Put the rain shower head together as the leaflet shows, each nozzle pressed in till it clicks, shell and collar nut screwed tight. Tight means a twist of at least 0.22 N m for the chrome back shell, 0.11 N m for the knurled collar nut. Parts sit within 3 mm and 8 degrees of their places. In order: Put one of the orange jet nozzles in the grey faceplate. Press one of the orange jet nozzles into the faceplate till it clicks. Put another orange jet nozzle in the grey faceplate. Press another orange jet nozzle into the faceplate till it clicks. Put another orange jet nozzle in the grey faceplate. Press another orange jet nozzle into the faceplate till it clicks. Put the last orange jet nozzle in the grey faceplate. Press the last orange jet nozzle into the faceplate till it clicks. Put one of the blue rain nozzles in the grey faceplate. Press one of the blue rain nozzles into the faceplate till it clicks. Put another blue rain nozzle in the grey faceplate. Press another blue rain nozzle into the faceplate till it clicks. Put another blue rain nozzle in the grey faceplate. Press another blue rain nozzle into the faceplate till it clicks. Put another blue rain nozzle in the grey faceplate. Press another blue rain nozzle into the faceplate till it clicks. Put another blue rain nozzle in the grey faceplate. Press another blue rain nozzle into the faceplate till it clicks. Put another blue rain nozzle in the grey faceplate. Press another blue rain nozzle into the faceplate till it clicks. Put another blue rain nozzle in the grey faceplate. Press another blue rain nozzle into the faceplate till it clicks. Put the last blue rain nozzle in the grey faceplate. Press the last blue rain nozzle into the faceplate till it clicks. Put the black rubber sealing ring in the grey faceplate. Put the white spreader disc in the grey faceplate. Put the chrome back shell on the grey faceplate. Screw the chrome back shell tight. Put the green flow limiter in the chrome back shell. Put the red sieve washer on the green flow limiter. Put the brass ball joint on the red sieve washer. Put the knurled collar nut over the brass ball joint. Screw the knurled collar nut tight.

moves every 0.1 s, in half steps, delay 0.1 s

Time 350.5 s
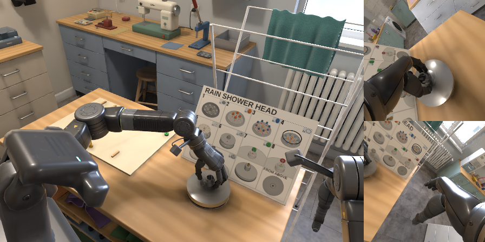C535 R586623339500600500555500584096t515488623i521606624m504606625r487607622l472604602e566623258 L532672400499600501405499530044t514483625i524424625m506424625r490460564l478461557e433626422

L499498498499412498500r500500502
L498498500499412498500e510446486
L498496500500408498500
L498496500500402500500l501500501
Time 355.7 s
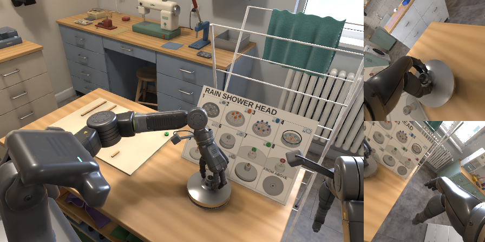C535 R586623339500600500555500584096t515488623i521606624m504606625r487607622l472604602e566623258 L533672400499600502425498566045t515483624i524424625m506423625r490459559l478460554e441633420

L498496500499408498500t500499500r500499505l501501504
L498498500499414498500m500501500r500501505l501501504e468444504
L499498498499414498500r500501505l501501504
L498498500500414498500m500501500r500500502
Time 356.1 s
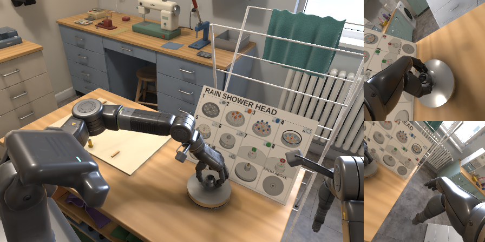C535 R586623339500600500555500584096t515488623i521606624m504606625r487607622l472604602e566623258 L533672400499600501400499508044t515482624i524424625m506423625r490460565l479461559e433622422

L499498498499412498500r500500501e521452483
L498498500498406500500
L498498500500398500500
L498498500500392500500e572468458
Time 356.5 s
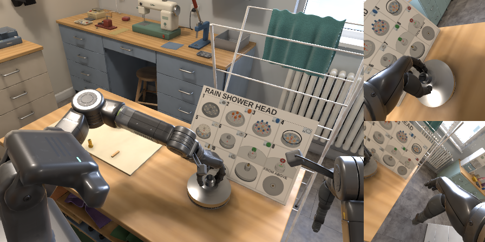C535 R586623339500600500555500584096t515488623i521606624m504606625r487607622l472604602e566623258 L533672400500600500417500445043t515482624i524424625m506424625r490460566l479461560e439613417

L498498500500390500500
L498498500500388500500
L498496500500390500500e585496441
L497498497500416500500
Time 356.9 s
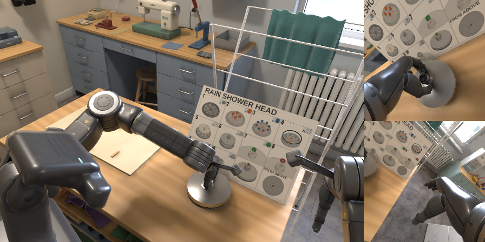C535 R586623339500600500555500584096t515488623i521606624m504606625r487607622l472604602e566623258 L533672400500600500481500402043t515482624i524424625m506424625r490460566l479461560e456610407

L497498497500460500500
hold
L496498501
hold
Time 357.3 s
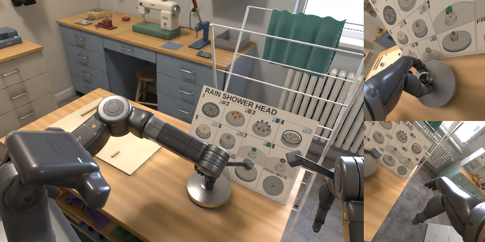C535 R586623339500600500555500584096t515488623i521606624m504606625r487607622l472604602e566623258 L533672400501600500498500400043t515482624i524424625m506424625r490460566l479461560e460610404

hold
Lt500497500i500504500m500504500
L498496500t500496500i500505500m500505500
L500496502500502500500t500496500i500505500m500505500
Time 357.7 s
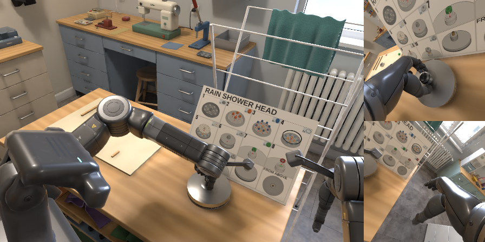C535 R586623339500600500555500584096t515488623i521606624m504606625r487607622l472604602e566623258 L533672400500600500498500400037t515479624i524428625m506428626r490460566l479461560e460610404

L500496502500506500500t500496500i500505500m500505500
L498496500500510500500t500497500i500505500m500505500
L498496500500522500500t500497500i500505500m500506500
L498500500500538500500t500496499i499503499m500503498
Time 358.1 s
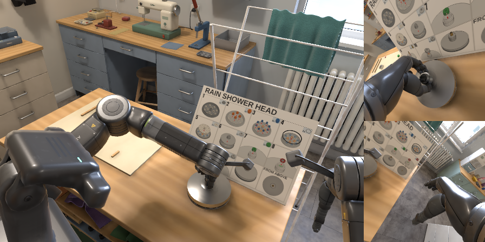C535 R586623339500600500555500584096t515488623i521606624m504606625r487607622l472604602e566623258 L534672400500600500489500401031t515478624i524432626m506432626r490460566l479461560e458610405

L496506501500562500500t501484496i499507498m500506497r500500498l500499498
L496512501500584500500t501473492i498511496m500510495r500500497l501500497
L496514501500594500500t501472491i499513496m500511496l501500497
L496516501500596502500t501472491m500512496r500500497l501499497
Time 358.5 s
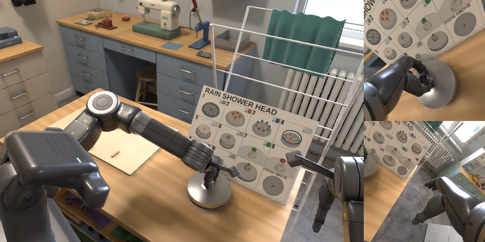C535 R586623339500600500555500584096t515488623i521606624m504606625r487607622l472604602e566623258 L534672400500600501440501420028t516476624i524433625m506433624r490460563l479461557e447612413

L496516501500596502500r500500497l501500497
L496518501499596504500l500500498
L496520501499596504500r500500497l500500498
L494520500499598504500
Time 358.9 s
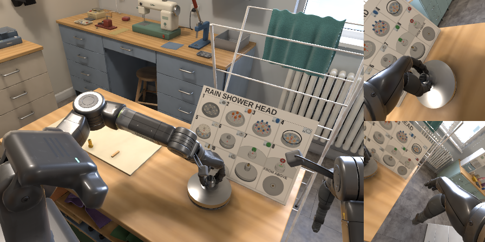C535 R586623339500600500555500584096t515488623i521606624m504606625r487607622l472604602e566623258 L534672400500600502403500477028t516476624i524433625m507433624r490460560l479461554e435618420

L493520502498588501500
L495520503498566501500i498513496r500499498l500499498
L495520503499548504500
L494522500501540504500
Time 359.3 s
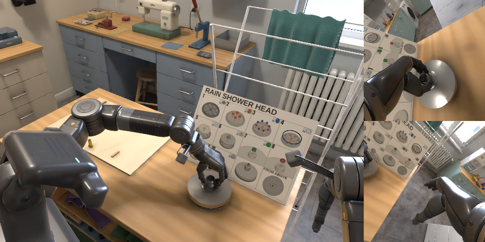C535 R586623339500600500555500584096t515488623i521606624m504606625r487607622l472604602e566623258 L534672400501600501404501527028t516476624i525433625m507433624r490459558l479460552e434626422

L493522502501538504500r499499499l500499499
L493520502499540504500
L495520503499540504500
L495522503501540504500r500499499
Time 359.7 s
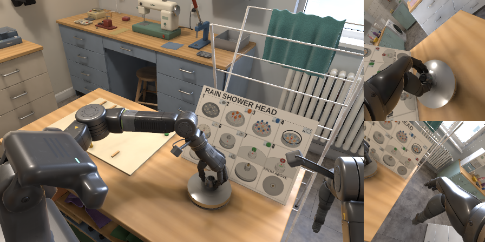C535 R586623339500600500555500584096t515488623i521606624m504606625r487607622l472604602e566623258 L534672400502600501417501556028t516476624i525433625m507433624r490458557l478459551e437631421

L493522502501538504500
L493520502501538504500
L495520503501540504500
L495522503501540504500
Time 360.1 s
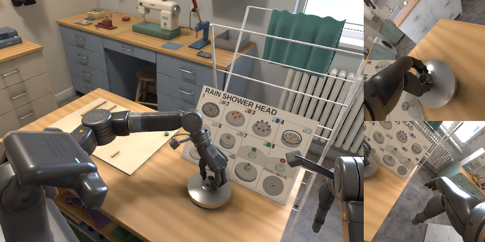C535 R586623339500600500555500584096t515488623i521606624m504606625r487607622l472604602e566623258 L534672400502600501433501574028t516476624i525433625m507433624r490458556l478459551e443634419

L495520503501540504500
L495520503503540505500
L495520503503540505500
L495520503503540505500
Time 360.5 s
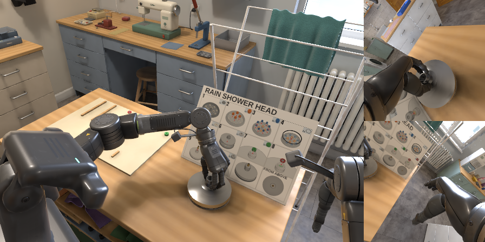C535 R586623339500600500555500584096t515488623i521606624m504606625r487607622l472604602e566623258 L534672400502600501456500590028t516476624i525433625m507433624r490458556l478459551e450635415

L493520502501534504500
hold
L495520503503506505500
hold
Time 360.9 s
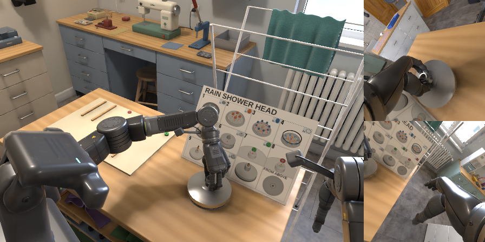C535 R586623339500600500555500584096t515488623i521606624m504606625r487607622l472604602e566623258 L534672400502600500471500596028t516476624i525433625m507433624r490458556l478459551e455635413

hold
L495512505501498502500t501483496i498508498m499508498
L495504505501496502500t500497500i500501500m500501500
L495500503501494502500t500501500i500499500m500499500
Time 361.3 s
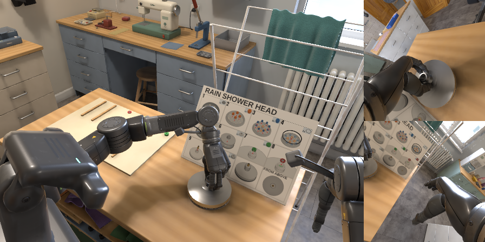C535 R586623339500600500555500584096t515488623i521606624m504606625r487607622l472604602e566623258 L534672400501600501469500595030t516477624i525432625m506432624r490458556l478459551e454635413

L495496503501492502500t500502500i500499500m500499500
L496496501500480502500t500502500i500498500m500498500
L496496499500462500500t500502500i500498500m500498500
L496498499500434500500t500505500i500494500m500494500r500501502l500501501e440494532
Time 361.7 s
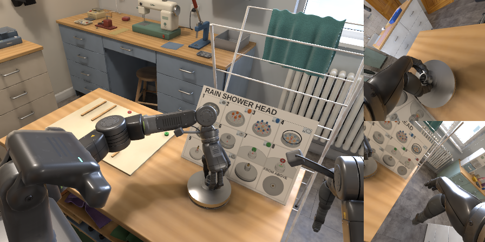C535 R586623339500600500555500584096t515488623i521606624m504606625r487607622l472604602e566623258 L534672400500600501451499587035t515479624i525429625m506429624r490458556l478459551e450635415

L496498501498410500500t500504500i499495500m500495501r500501504l500501503
L496498499498402500500r500503505l501503504
L497498497499404498500r500501506l501501505e441468520
L499498498499408498500m500499500
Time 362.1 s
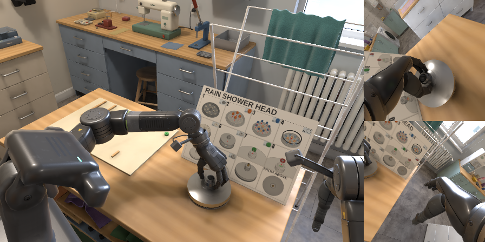C535 R586623339500600500555500584096t515488623i521606624m504606625r487607622l472604602e566623258 L533672400499600501410499544043t515483624i524425625m506425625r490460561l479461555e436630422

L498498500497412497500r500499503l500500502
L498498500496414499500t500499500r500500502l500500502
L498498500498410500500r500500502e514494495
L498498500498408500500l500500502e529512493
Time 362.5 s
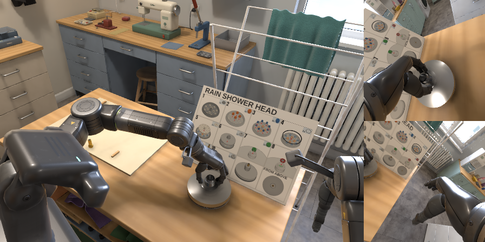C535 R586623339500600500555500584096t515488623i521606624m504606625r487607622l472604602e566623258 L533672400500600500401500483043t515482624i524425625m506424625r490460565l478461558e434624422

L498500500499434498500r500500501
L500496500500470498500
hold
hold
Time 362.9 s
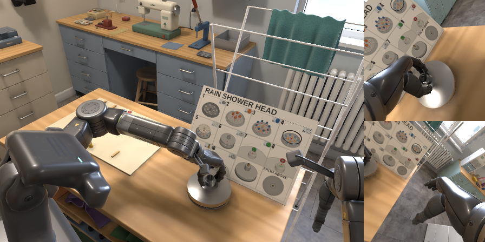C535 R586623339500600500555500584096t515488623i521606624m504606625r487607622l472604602e566623258 L534672400502600499411501455043t515482624i524425625m506424625r490460566l478461559e437625421

hold
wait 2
L496498501
hold
hold
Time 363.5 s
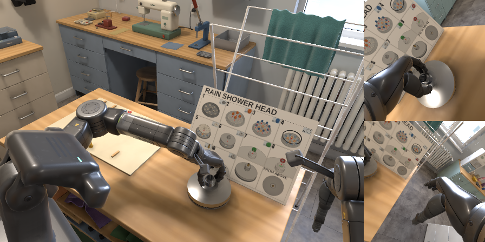C535 R586623339500600500555500584096t515488623i521606624m504606625r487607622l472604602e566623258 L533672400501600499411501455043t515482624i524425625m506424625r490460566l478461559e437625421

L496498499
hold
Lt500496500i500504500m500504500
L498498500m500505500
L498498500500502500500t500496500i500504500
L499498498500506500500t499496500i500504500m500505500
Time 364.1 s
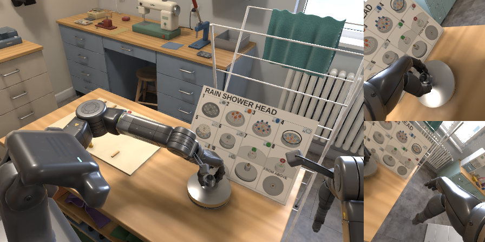C535 R586623339500600500555500584096t515488623i521606624m504606625r487607622l472604602e566623258 L533672400501600499411501455035t516478624i524428625m506428625r490460566l478461559e437625421

L498498500500512500500i500504500m500505500
L498500500500524500500t500496500i500504500m500499500
L498502500500534500500i500501500m500501499
L498506500500540500500t501486497i499505499m500506498r500500498l501500498
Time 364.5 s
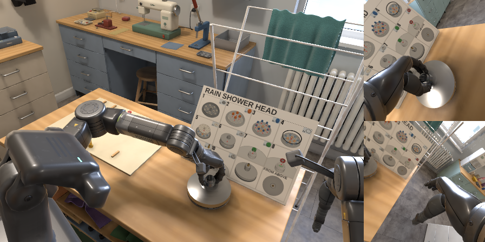C535 R586623339500600500555500584096t515488623i521606624m504606625r487607622l472604602e566623258 L533672400501600499405500470032t515476624i524431625m506429625r490460566l478461559e435627422

L498510501500542500500t502478493i498510497m500512496r500500497
L498512501500544500500t501473491i498512497m500513496l501499497
L498514501500544500500r500500497
L498516501501544502500r500500497l501499498
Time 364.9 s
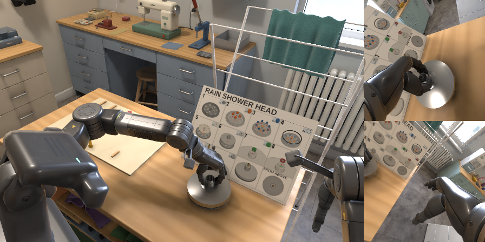C535 R586623339500600500555500584096t515488623i521606624m504606625r487607622l472604602e566623258 L533672400502600500400502504028t517475624i523432625m506431624r490460562l479460556e433630423

L498518501501544502500l500500498
L498520501501544502500r500500497l500500498
L498520501500542502500
L498520501501544504500t501474491i499511497r500499497l500499498
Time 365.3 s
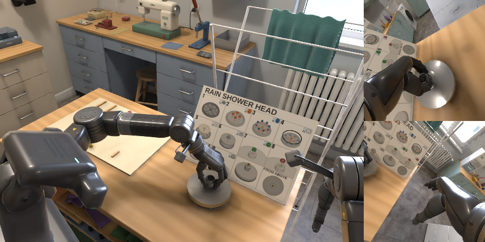C535 R586623339500600500555500584096t515488623i521606624m504606625r487607622l472604602e566623258 L533672400502600500406502535028t517475624i523432625m506431624r490460559l479460554e434634422

L498518501501544504500
L498520500501544504500
L498520500501544502500m499512496r500499498l500499498
L496520499501544502500
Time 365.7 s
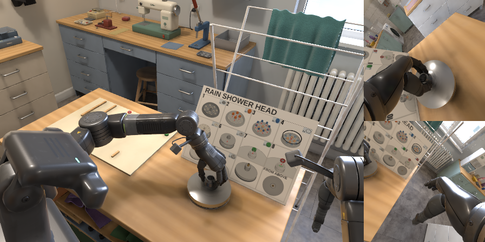C535 R586623339500600500555500584096t515488623i521606624m504606625r487607622l472604602e566623258 L534672400502600500421501562028t519475624i523432625m506432624r490459557l478459552e439637421

L496518499501544504500
L496518499503546505500r499498499
L497518497503542503500
L495520497501530502500
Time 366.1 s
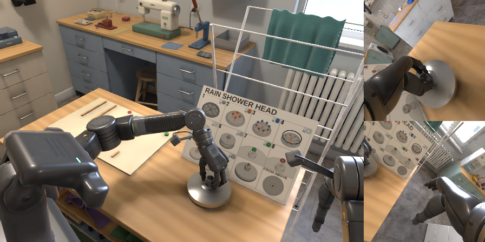C535 R586623339500600500555500584096t515488623i521606624m504606625r487607622l472604602e566623258 L534672400502600501440500580027t525475623i523432625m505435624r490457556l478458551e446638418

L498498501500490500500
R498498501
Lt494475492
Lt498475492m500511496
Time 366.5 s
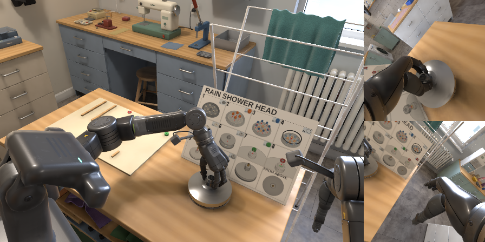C535 R586623339500600500555500584096t515488623i521606624m504606625r487607622l472604602e566623258 L534672401502600501436501577027t521474623i524432625m505433624r490457556l478458551e445638418

hold
Lt499485496i499507498m500507497
Lt500497500i500501500m500501500
Lt500501500i500499500m500499500
Lt500501500i500498500m500498500
Lt500501500i500498500m500498500
Lt500502500i500497500m500498500
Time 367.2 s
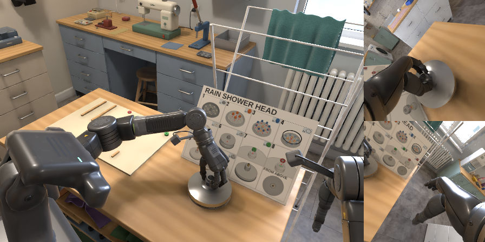C535 R586623339500600500555500584096t515488623i521606624m504606625r487607622l472604602e566623258 L534672400502600501436500577032t522477624i524430625m505430624r490457556l478458551e445638418

Lt497508500i500493500m500493500r500502502l500501502
Lt495509500i500492500m501491501r500501504l500501503
Lt495507500r500502507l501502506
Lt496503500l500501504
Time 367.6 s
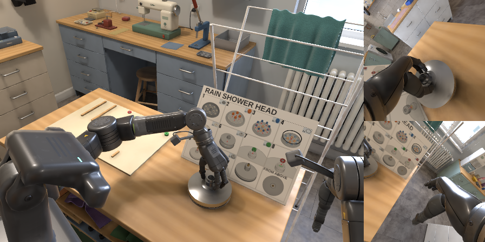C535 R586623339500600500555500584096t515488623i521606624m504606625r487607622l472604602e566623258 L534672400502600501436500577048t518485624i524422625m506422625r490458560l478460554e445638418

Lr500500504l500500503
Lr500500502l500500502
L496496499r500500502
L498490500498500501500
L498480500497500503500t499500500r500500502l501500501
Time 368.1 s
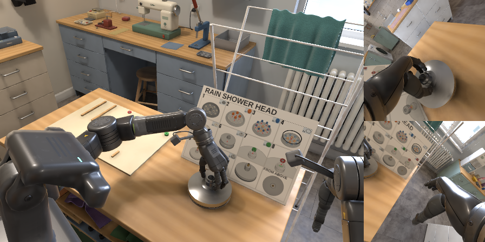C535 R586623339500600500555500584096t515488623i521606624m504606625r487607622l472604602e566623258 L534672400501600501436500577050t516486624i524421625m506421625r490459564l478460558e445638418

L498470500r500501501
L498464500r500501501
L498468500l500501501
L496476499
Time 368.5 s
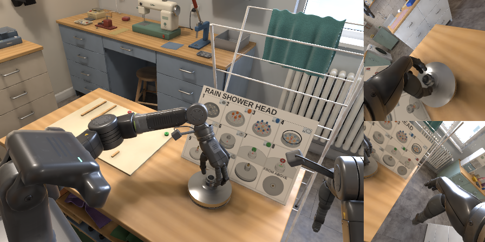C535 R586623339500600500555500584096t515488623i521606624m504606625r487607622l472604602e566623258 L534666400500600500436500577050t515486624i524421625m506421625r490460566l479460559e446635417

hold
L498494500
hold
hold
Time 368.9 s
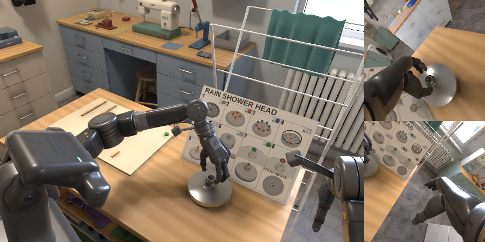C535 R586623339500600500555500584096t515488623i521606624m504606625r487607622l472604602e566623258 L534664400500600500436500577050t515486624i524421625m506421625r490460566l478461560e447634417

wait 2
Lt500502501i500497501m500502499
Lt500509502i498489502m499516491
Lt500518501i495482501m499529475
Lt500522499i494481499m500531459
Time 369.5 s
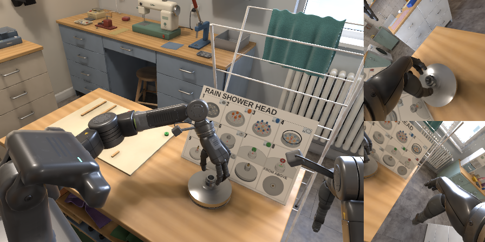C535 R586623339500600500555500584096t515488623i521606624m504606625r487607622l472604602e566623258 L534664400500600500436500577059t515499626i520406627m504445608r490460566l478461560e447634417

Lt501517497i494485497m502519464
hold
Lt500503499m500502492
Lm500500495
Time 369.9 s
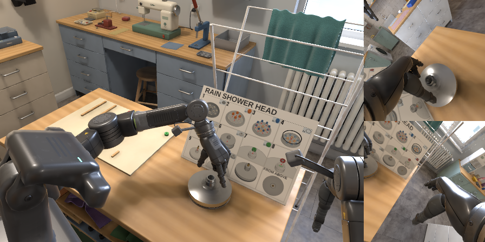C535 R586623339500600500555500584096t515488623i521606624m504606625r487607622l472604602e566623258 L534664400500600500436500577071t516512623i516395624m506457579r490460566l478461560e447634417

Lm500499495
Lm500499497
Lt500494501i499501500
L492486506500496500500t500488501i499507501
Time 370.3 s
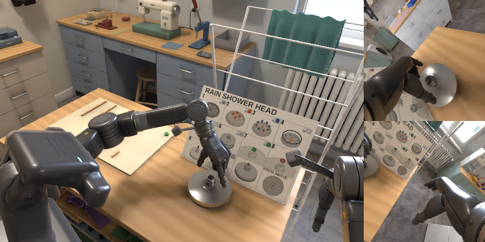C535 R586623339500600500555500584096t515488623i521606624m504606625r487607622l472604602e566623258 L534664400500600500436500577070t515511623i515395624m506456574r490460566l478461560e446634417

L485472517500490500500t500486500i499511501
L470468538500476500500t500488496i500514498e461480517
L457478557500462500500t500489490i500513492e436484525
L441486580500452500500t501488484i501513485e420492529
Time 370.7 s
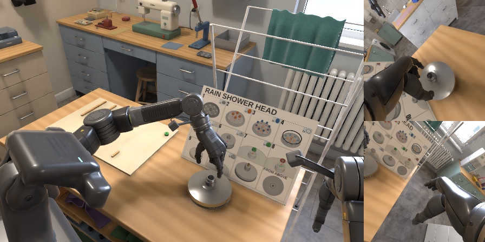C535 R587623339500600500555500584096t515488623i521606624m504606625r487607622l472604602e566623258 L529659407500600500425500566044t515493620i515412622m506456574r490460566l478461560e439631421

L431494594500450500500t501490486i501511485e411498527
L425496603500450500500t501489491i502510490e408500522
L424498605500450500500t500493498i500502500e414500515
L426498605500450500500t500494498i501505498m500500498r500500499l501499499e423500510
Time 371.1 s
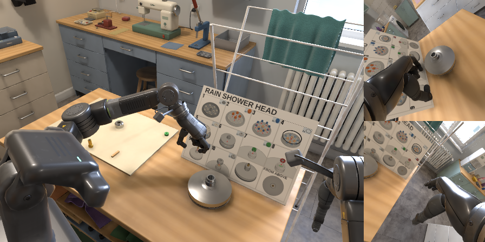C535 R586623339500600500555500584096t515488623i521606624m504606625r487607622l472604602e566623258 L515659428500600500406500535024t517480607i516425608m506456574r490460566l478461560e420631426

L428498608502450500500t500499500i500504500m500501500r501500500l501500500e431498505
L432498607502450500500t500499500i500501499m500500501r500500501e444498502
L435498609500450500500t500499500i500503500m500500501r500500501e456498501
L445498612500452500500e475496500
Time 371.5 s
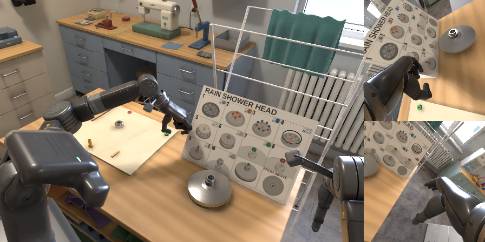C535 R586623339500600500555500584096t515488623i521606624m504606625r487607622l472604602e566623258 L501658451500600499400500499021t517478607i516427608m506457575r490460566l479461560e407630426

L454502616502450500500r500500499e492496500
L470522602502450500500t501492498i502508497m500500497r500500497l500499498e504502501
L480554586502450500500t500501500i500501500m500500499r500499500l500499500e506514501
L491574553502452500500t500501501i499499501m500500501r500500501l500500501e496520499
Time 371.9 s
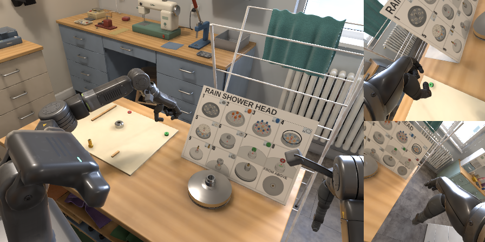C535 R586623339500600500555500584096t515488623i521606624m504606625r487607622l472604602e566623258 L493664473500600499407499463013t517473605i518434606m506456573r490460565l479461558e406631426

L496576526502452500500m500500502
L498564508502462500500i500498500m500500501
L500548500502478499500
L500526498500490498500
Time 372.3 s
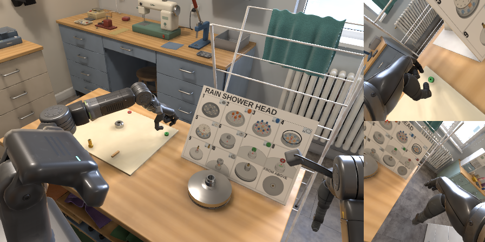C535 R586623339500600500555500584096t515488623i521606624m504606625r487607622l472604602e566623258 L493678477500600500420500440018t517476607i517430607m506457574r490460566l479461560e404635426

L501510496500496500500
L500498498
hold
L499496498
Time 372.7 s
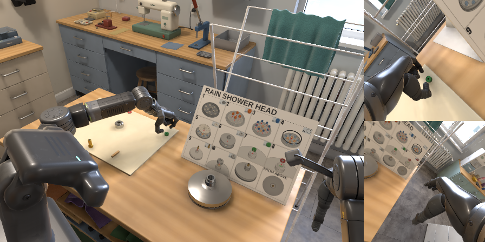C535 R586623339500600500555500584096t515488623i521606624m504606625r487607622l472604602e566623258 L493679477500600500421500439018t517476607i517430607m506457574r490460566l479461560e404636426

hold
hold
R499498498
hold
hold
hold
hold
L500496498
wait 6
L499516496
L497532495
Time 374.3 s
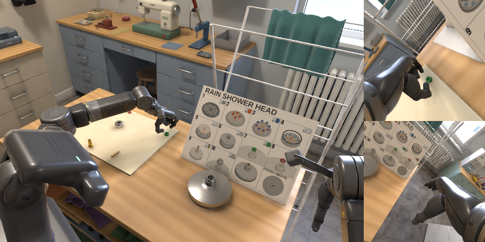C535 R586623339500600500555500584096t515488623i521606624m504606625r487607622l472604602e566623258 L493680477500600500421500439018t517476607i517430607m506457574r490460566l479461560e404636426

L497534495
L499518498
L499508498
hold
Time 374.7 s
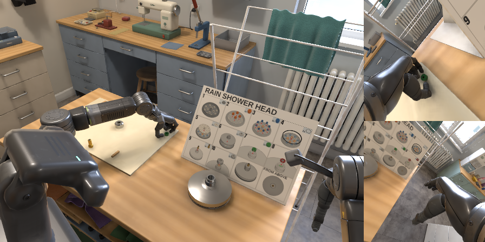C535 R586623339500600500555500584096t515488623i521606624m504606625r487607622l472604602e566623258 L493686477500600500421500439018t517476607i517430607m506457574r490460566l479461560e403638426

hold
Lt501497500i500502501
Lt501495500i500504501
Li500505501
Li500505500
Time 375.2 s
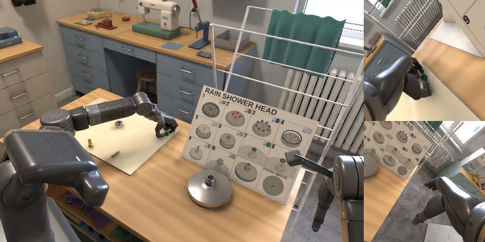C535 R586623339500600500555500584096t515488623i521606624m504606625r487607622l472604602e566623258 L493685477500600500421500439012t517472607i517433608m506457574r490460566l479461560e403638426

Lt500498500i501505500
Li501505500
Lt500498500i501505500
Lt500497500i500505500
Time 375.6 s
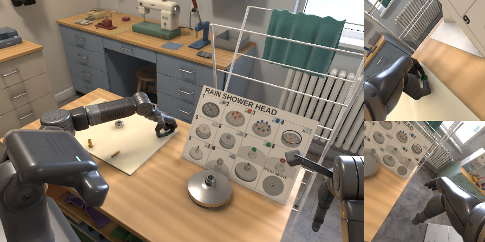C535 R586623339500600500555500584096t515488623i521606624m504606625r487607622l472604602e566623258 L493685477500600500421500439008t517470607i518439608m506457574r490460566l479461560e403638426

Lt500499499i500501499m500500499r500500499l500500499
Lt500498498i500502498m500500497r500500497l500500497
L500498500l501500497
L500490500t501497499i501504499m500500497r500500497
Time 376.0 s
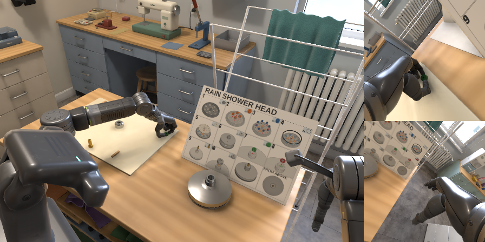C535 R586623339500600500555500584096t515488623i521606624m504606625r487607622l472604602e566623258 L493686477500600500421500439007t517469606i518439607m506457572r490460564l479461558e404638426

L499480498m500500497r500500497l501499497
L499464498
L499450496500502500500m500500497r500499497
L502432490500506500500e508472502
